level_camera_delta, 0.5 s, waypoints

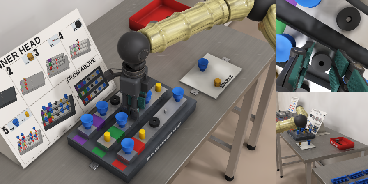R -13 936 885, 0 100 0, 40 0 91, 38. Base. Camera 1871, 0 70 71, 100 0 0

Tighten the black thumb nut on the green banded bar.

R500500500500461499479 B500500500
